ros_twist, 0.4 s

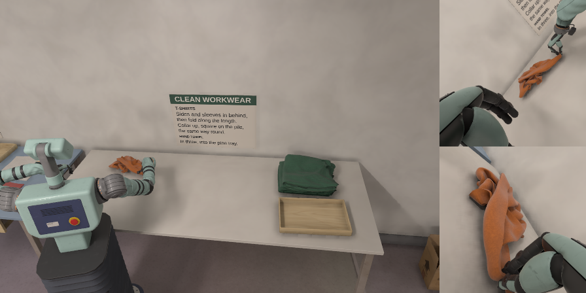R 655 -307 22, 17 5 -98, 94 28 17, 0, tips 13 33 105, 18 42 105, 3 41 106. L 431 109 241, 15 -8 -99, -87 47 -17, 45, tips 13 -10 104, 18 -68 105, 4 -68 105. Base. Camera -1296 -610 1449, 83 -9 -55, -15 -99 -6

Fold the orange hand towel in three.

right_twist: {linear: {x: -0.009, y: 0.003, z: 0.068}, angular: {x: 0.00, y: 0.00, z: 0.00}}
right_gripper: {position: 0.000}
right_thumb: {thumb_x: 0.000, thumb_y: 0.000, thumb_z: 0.000}
right_index: {index_x: 0.000, index_y: 0.000, index_z: 0.000}
right_middle: {middle_x: 0.000, middle_y: 0.000, middle_z: 0.000}
left_twist: {linear: {x: 0.000, y: 0.000, z: 0.000}, angular: {x: 0.00, y: 0.00, z: 0.00}}
left_gripper: {position: 0.045}
left_thumb: {thumb_x: 0.000, thumb_y: 0.000, thumb_z: 0.000}
left_index: {index_x: 0.000, index_y: 0.000, index_z: 0.000}
left_middle: {middle_x: 0.000, middle_y: 0.000, middle_z: 0.000}
cmd_vel: {linear: {x: 0.000, y: 0.000}, angular: {z: 0.000}}
